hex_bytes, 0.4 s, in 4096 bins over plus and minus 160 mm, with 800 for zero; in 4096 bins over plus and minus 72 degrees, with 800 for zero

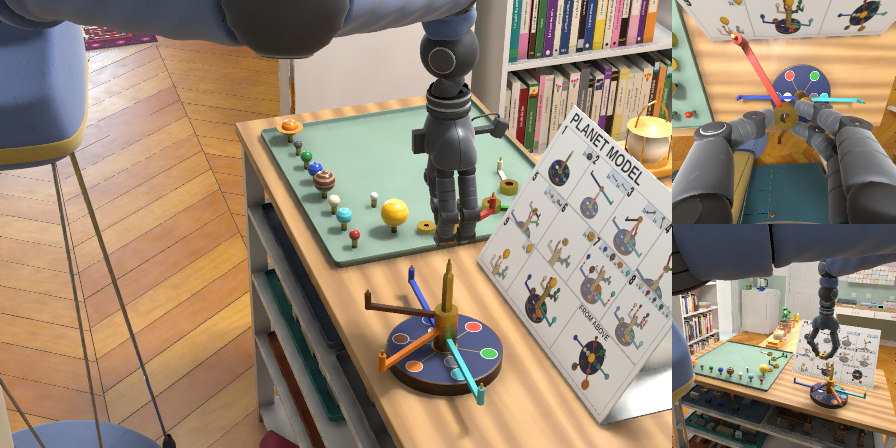R 152 848 1345, 3 100 -2, 20 -3 -98, 21, tips 0 -22 175, 15 23 178, -15 21 176. Base. Camera 1047, 0 53 85, 100 1 0

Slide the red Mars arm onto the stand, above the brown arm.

77EA3C7658017FC7EFF4F8007F48068007EF7F4800800800800800800
